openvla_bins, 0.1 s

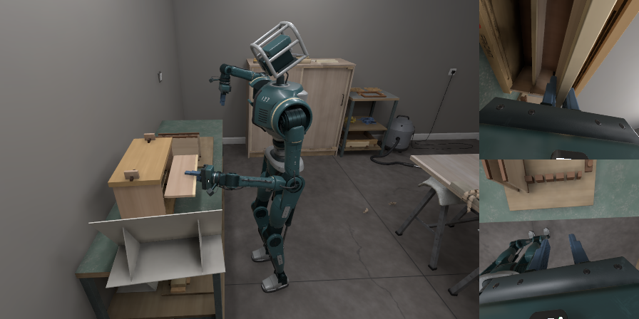R -113 -370 1697, -14 88 46, -24 -48 85, 38. L -238 71 1205, -98 -11 17, 2 -87 -49, 12. Base. Camera 840, 0 -87 -49

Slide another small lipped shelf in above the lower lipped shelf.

128 128 128 128 128 128 88 126 128 128 128 128 128 0 128 128 128
